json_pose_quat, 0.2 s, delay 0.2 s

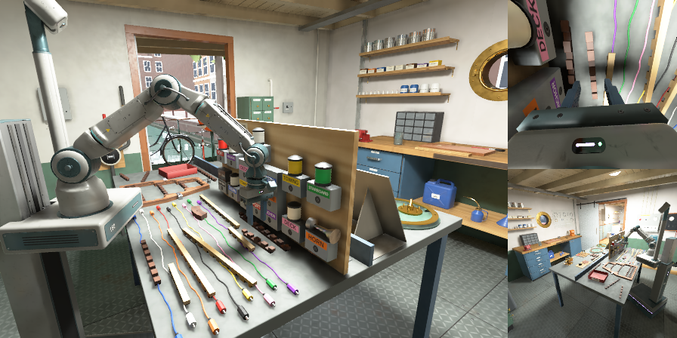R 646 -49 953, -1 0 -100, -84 -55 1, 45. Base. Camera 590 -873 1348, 6 97 -25, 100 -7 -2
{"arm": {"position": [0.646, -0.049, 0.953], "rotation": [0.001, 0.879, -0.477, -0.007], "gripper": 0.045}, "base": [0.000, 0.000, 0.000]}

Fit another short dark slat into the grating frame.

{"arm": {"position": [0.646, -0.049, 0.942], "rotation": [0.001, 0.879, -0.476, -0.006], "gripper": 0.032}}
